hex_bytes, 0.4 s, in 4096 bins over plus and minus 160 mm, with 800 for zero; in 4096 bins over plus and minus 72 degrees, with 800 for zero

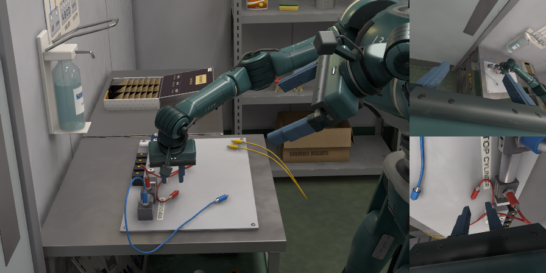R -100 729 1443, -5 90 44, -100 -1 -10, 31. L 109 349 909, -75 53 40, 22 -37 90, 110. Base. Camera 795, -1 39 92, 100 3 0

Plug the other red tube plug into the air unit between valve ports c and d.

8267F6846800800800B78800800800800800800000800800800
